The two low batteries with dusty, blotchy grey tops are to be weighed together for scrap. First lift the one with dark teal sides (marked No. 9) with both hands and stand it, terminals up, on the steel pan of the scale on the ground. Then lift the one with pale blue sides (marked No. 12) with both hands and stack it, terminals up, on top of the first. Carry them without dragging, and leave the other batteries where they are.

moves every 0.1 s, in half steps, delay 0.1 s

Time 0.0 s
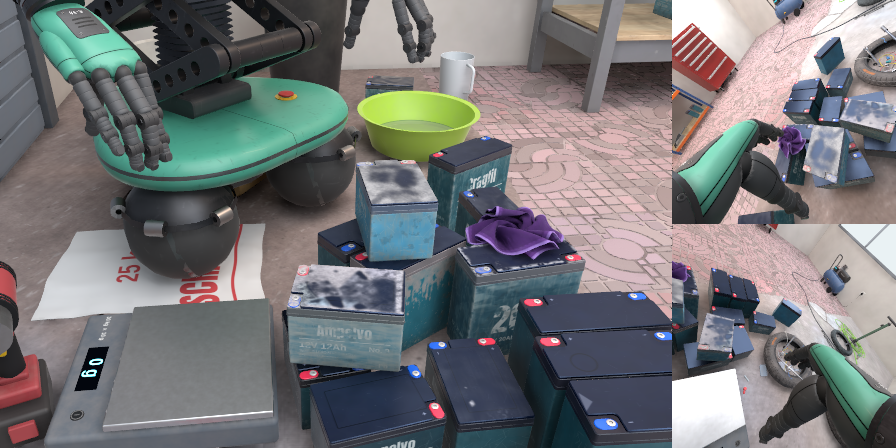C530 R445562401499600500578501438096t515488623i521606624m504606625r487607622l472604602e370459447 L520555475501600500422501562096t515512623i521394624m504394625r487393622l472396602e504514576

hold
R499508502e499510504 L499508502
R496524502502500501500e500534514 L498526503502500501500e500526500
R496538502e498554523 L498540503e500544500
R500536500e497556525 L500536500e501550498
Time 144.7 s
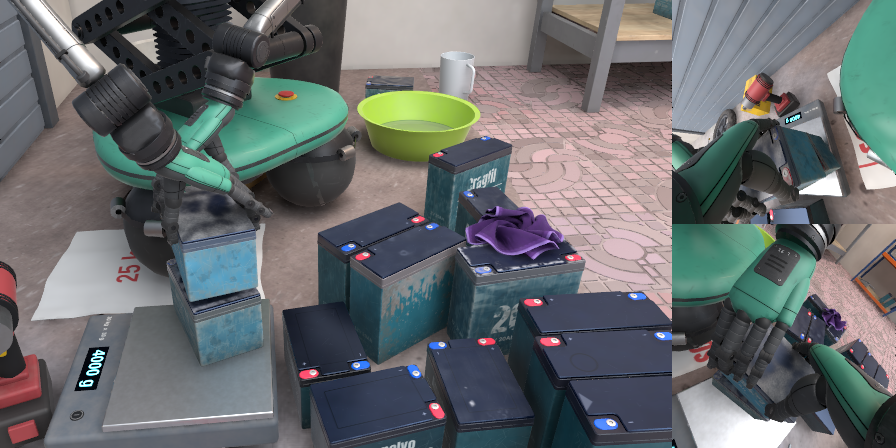C530 R455605427489599500580509559096t518514627i521629611m502621622r485617618l463622587e395490433 L456604451522596486586488550096t509492626i524376615m504382623r486381617l463379588e503515533

R497492493 L502492497
R496492495498498499500 L502492497
R495490494 L502492497497494500500
R495490494 L505492496
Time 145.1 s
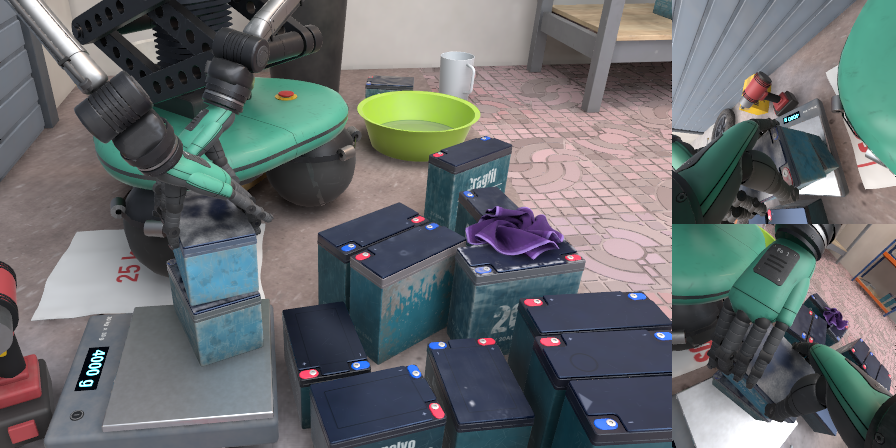C530 R455606427489599500580509559096t518514627i521629611m502621622r485617618l463622587e396491433 L456606451522596486586487550096t509492626i524376615m504382623r486381617l463379588e502515533

R496490495 L507492497
R496490495497498500500 L505492496497496498500
R496492495 L504492498
R499492494 L503490495498496499500
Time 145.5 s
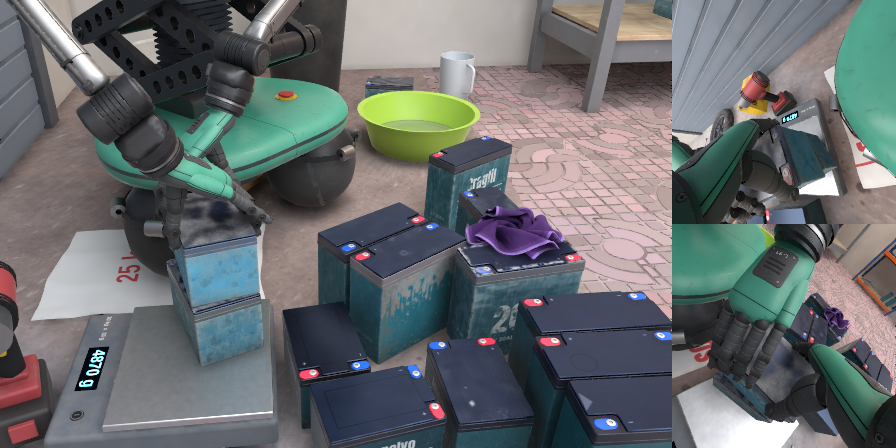C530 R455607427489599500580509559096t518514627i521629611m502621622r485617618l463622587e397492434 L456607452523596486586487549096t509492626i524376615m504381623r486381617l463379588e501515532

R498492496 L501490496
R500492497 L499488494498496499500
R501492496500500500500 L497488493498498499500
hold
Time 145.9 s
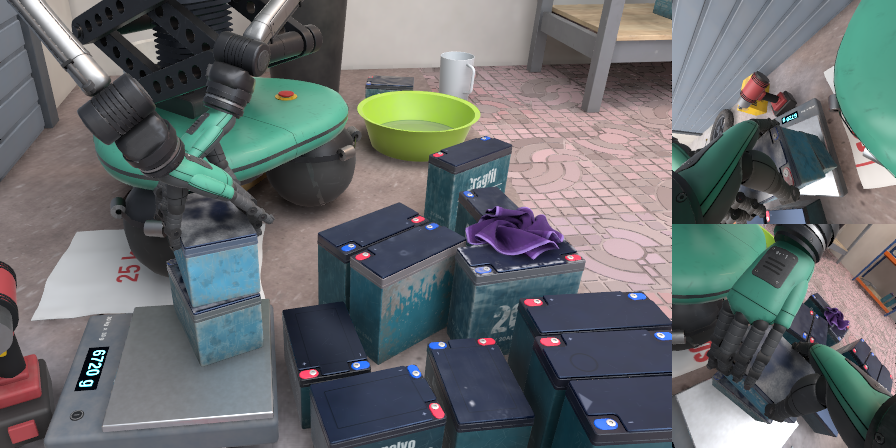C530 R455607427489599500580509559096t518513627i522629611m502621622r486617618l463622587e397492434 L456607452522596486586487549096t510492626i524377615m503382623r485381617l463379588e501514532

hold
hold
hold
R499490494 Le516498494
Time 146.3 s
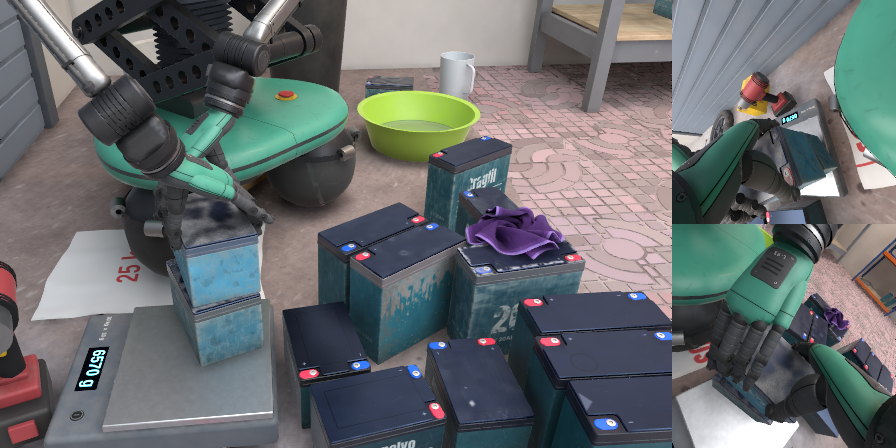C530 R456607428489599501580509559096t517513627i522629612m503621623r486617618l463622587e397493434 L455607452522596486586487549096t511493626i523377616m503382623r485382618l463379588e501514532

Le522494489
R499492494
R501494496 L501490496
R501496496 L500494493
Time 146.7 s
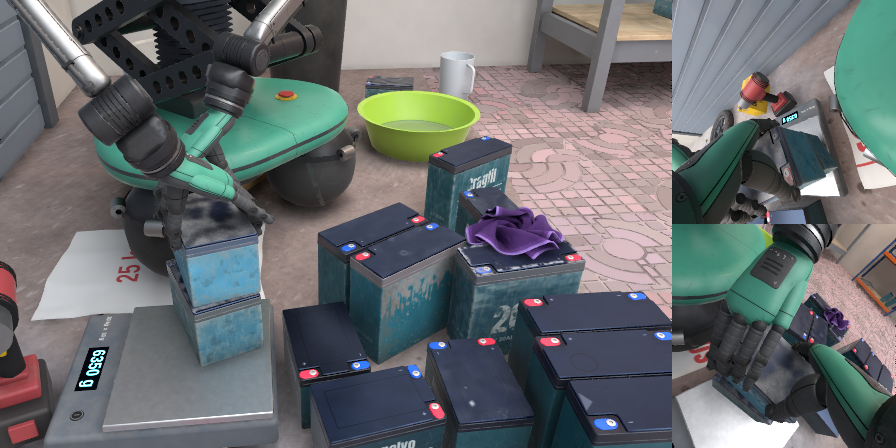C530 R456607427489599501580509559096t517513627i522629612m503621623r486617618l463622587e397492434 L455607451522596486586487549096t511493626i523377616m503383623r485382618l463379588e503514530

R501498496
L499496494
R501498496
Lt500468498m502505501
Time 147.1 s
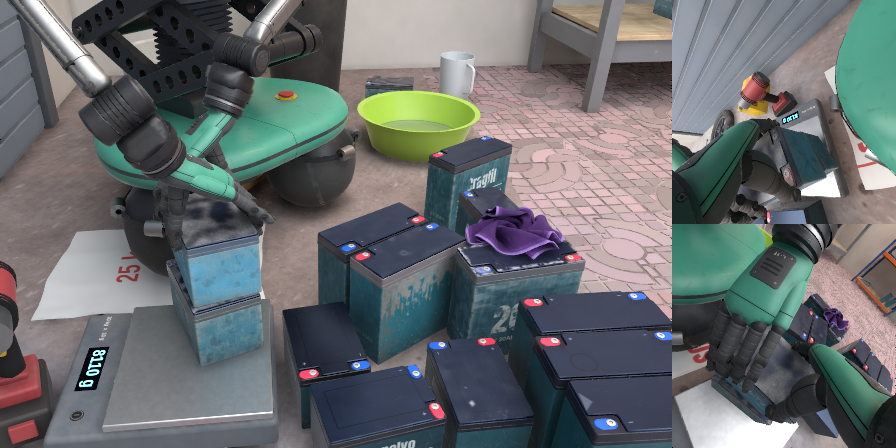C530 R456607427489599501580508559096t517513627i523628612m503620623r487617618l463622587e397493434 L455607451522596485586488549096t511494626i523378616m503384623r484383618l463379588e503513529

Lt499467497m503508502
R498498496497500500500 Lt498467497m504511503
Lt496467497m503514503
Lt494466497m503516503
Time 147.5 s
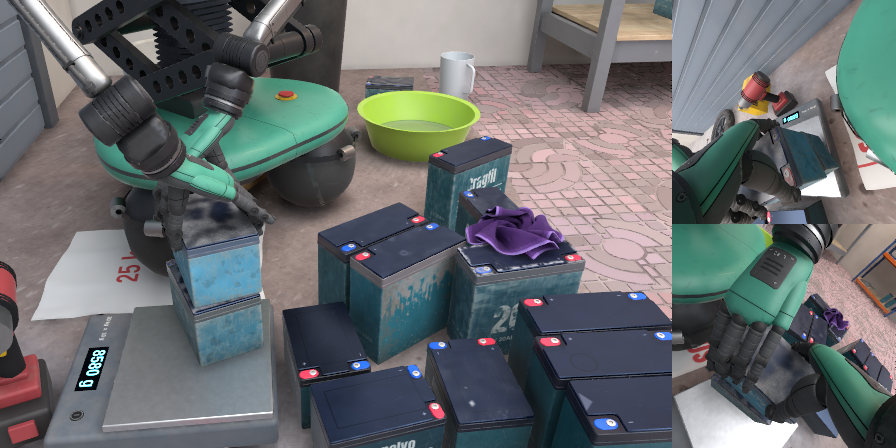C530 R456607427489599500580508559096t517513627i523628612m503620623r487617618l463622587e397493434 L455607451522596485586488549096t511494626i523378616m504383623r484383618l463379588e503513529

Lt498505499i501493495m502491498r498488493l499499498
R500498497 Lt509523496i502495496m501485494r497486492
Lt515523495i503495496m501485493r496486492
Li502493494m499485492r498488491
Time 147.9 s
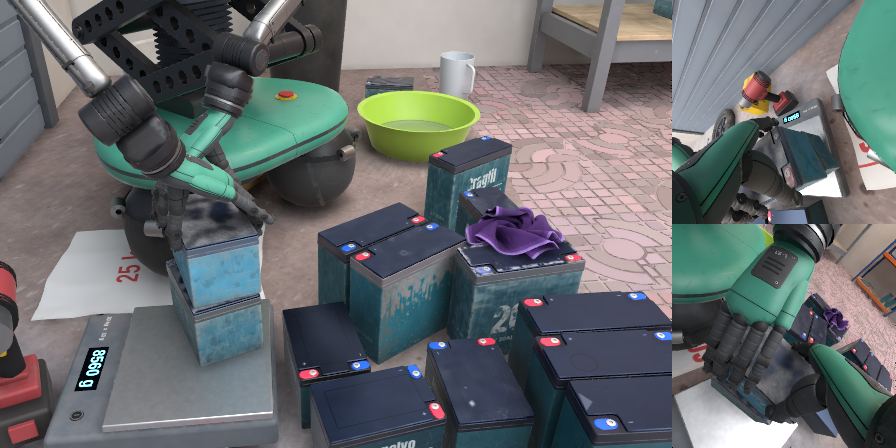C530 R456607427489599500580509559096t517513627i523628612m503620623r487616618l463622587e397493434 L455607450522596485586488550096t515506625i525373613m506373620r482372612l462378586e503513529

Lt501506498i501490492m499492496r501495496
Lt494501500i500491493r503498499
Lt492500500m499498500r503501501
Lm499499500
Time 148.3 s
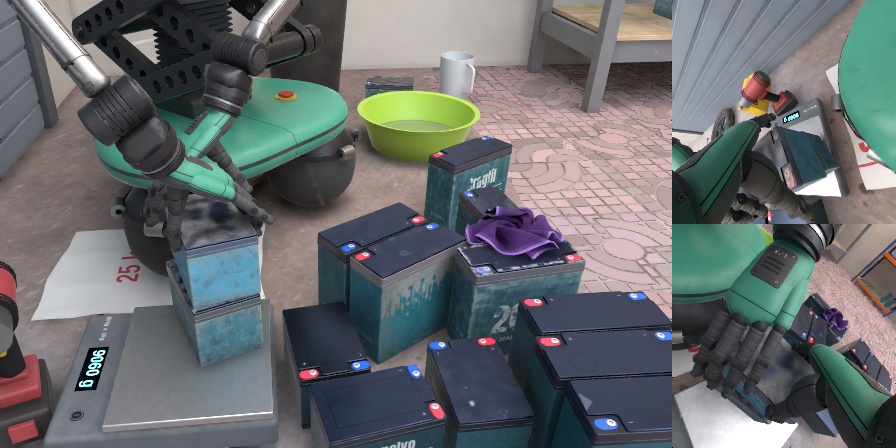C530 R456607427490599500580508559096t517512627i523628612m503620623r487616618l463622587e397493434 L455607451523596486586487550096t519517622i526363604m505363615r483365607l462378586e502513529

hold
Li500499499
hold
hold
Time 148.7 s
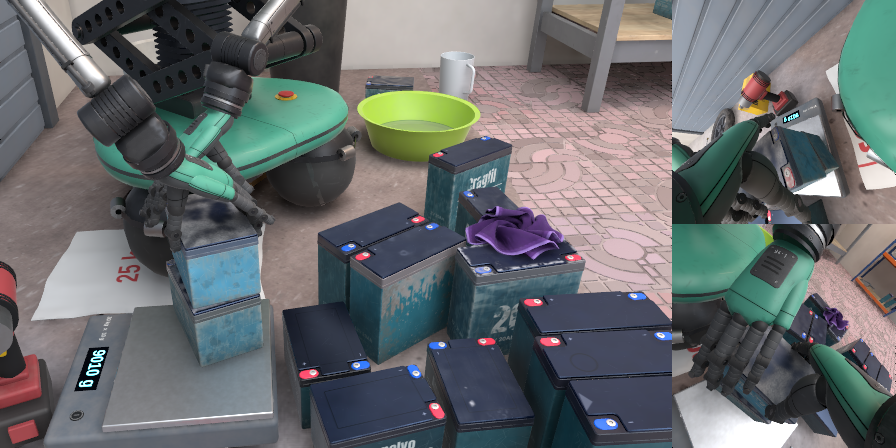C530 R456607427490599500580508559096t517512627i523628612m503620623r487616618l463622587e397493434 L455607451523596486586487550096t516517621i526362604m504362615r484366608l462378586e502513529

Rt506490499i501507494m500512494r498513493l498503496
Rt508470494i503505496m501515493r497514492
Rt510464491i504505496m501515493r496514492
Rt502471492i503505496m501511494r498513491
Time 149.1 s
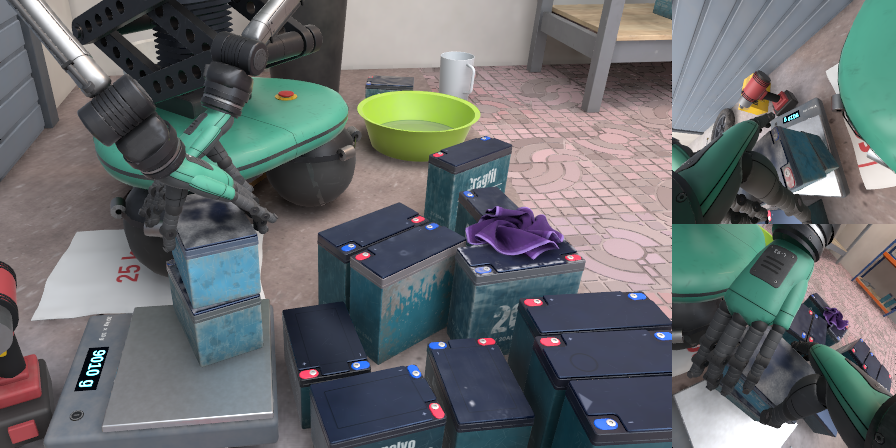C530 R456607427489599500580509559096t523496625i524631610m504631618r485627612l461625584e397493434 L455607451523596486586487550096t516517621i526362603m504362615r484366608l462378586e502513529

Rt494491497i501505495m500506497r500506496
Rt491501501i500505495m500503499r501502498
Ri500505495m500500501r501498501
Rt496501500i500505495
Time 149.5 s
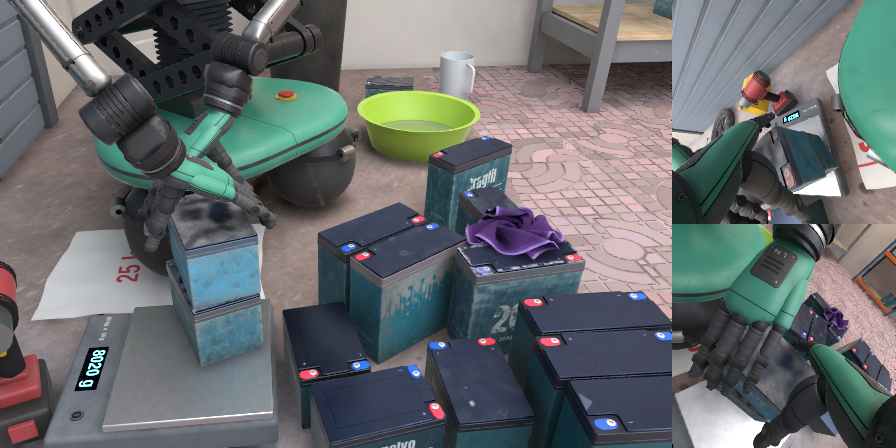C530 R456607427489599500580509559096t518480620i526635607m504639614r484635607l461625583e397493434 L455607451523596486586487550096t516517621i526362603m504362615r484366608l462378586e502513529

Ri500505495
Ri500505495
Ri500505495
Ri500504496
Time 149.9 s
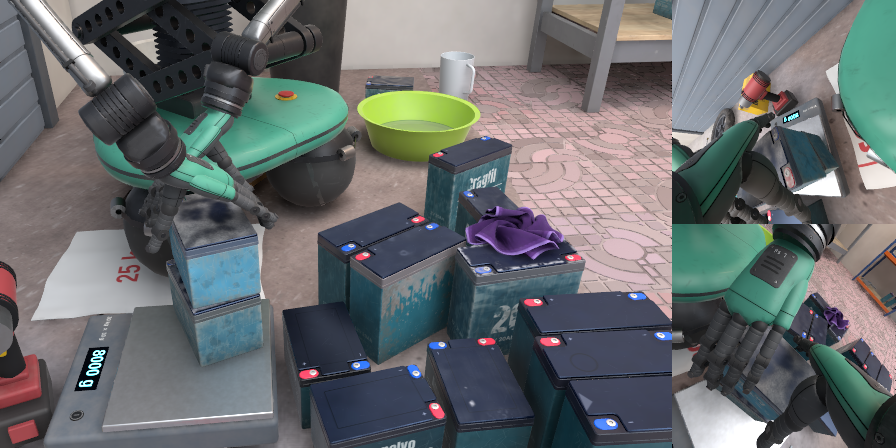C530 R456607427489599499580509559096t516480620i526641601m504638615r484634608l461625583e397493434 L455607451523596486586487550096t516517621i526362603m504362615r484366608l462378586e502513529

R500498500 L501496498
R501486498i500500499 L500486500
R502470494i500501498 L500470500e525502506
R505450489 L500450500e536504511
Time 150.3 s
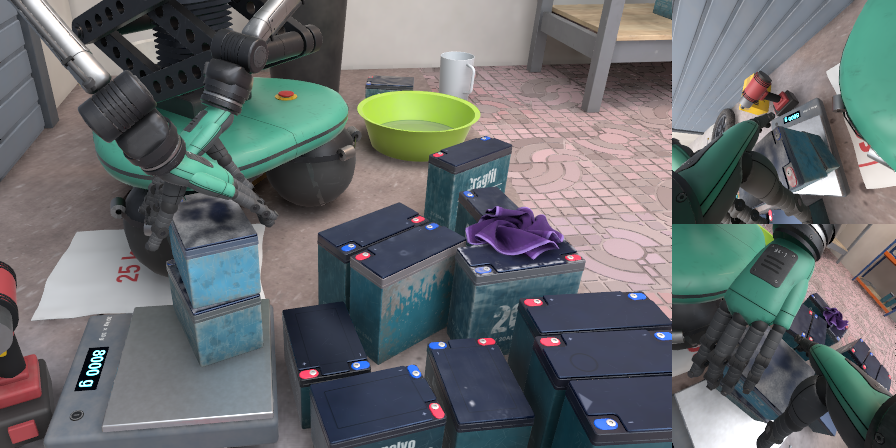C530 R456605427489599499580509559096t516480620i526641600m504638615r484634608l461625583e397492433 L455605451523596486586487550096t516517621i526362603m504362615r484366608l462378586e503514530

R508434481i501504496 L502434501e541504514
R510422475 L505422506e548506519
R510416468i501502497 L516414509e554502521
R505418462i500498502 L530414516e560502525
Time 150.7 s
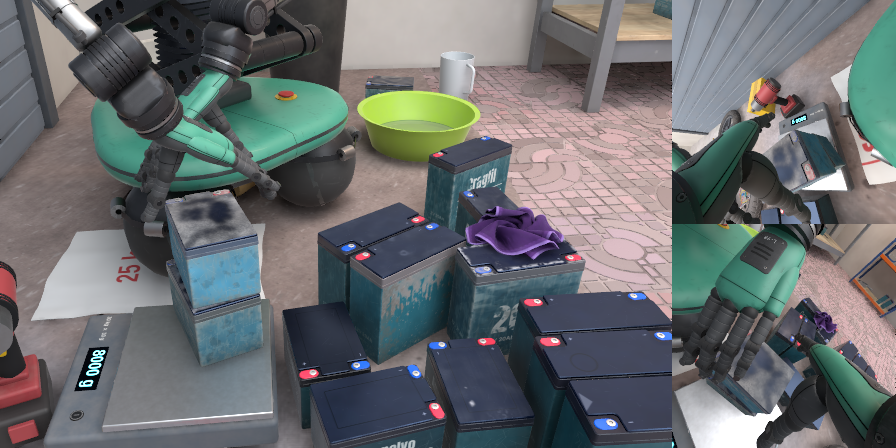C530 R458591422489599499580509559096t516480620i527644597m504638615r484634608l461625583e394482429 L456591451523596485586487550096t516517621i526362603m504362615r484366608l462378586e512515533

R499422460 L544418524e567498530
R493432461 L558430536502500501500e573496539
R490440461 L568440543e574492547
R487452466 L572454548e569492551
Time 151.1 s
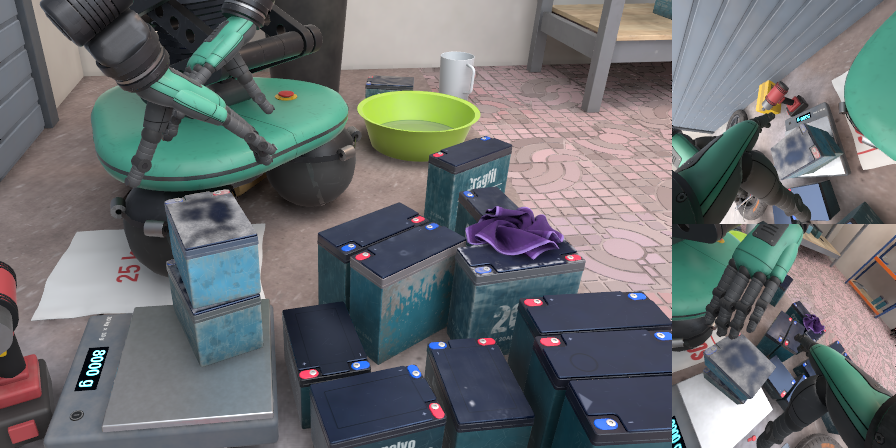C530 R457576414489599499580509559096t516480620i527642599m504638615r484634608l461625583e392469424 L466575457522596485586488550096t516517621i526362603m504362615r484366608l462378586e526515539

R488462472 L567464547e560490550
R491474481 L551478538e546490539
R495482487 L535488527
L518494515
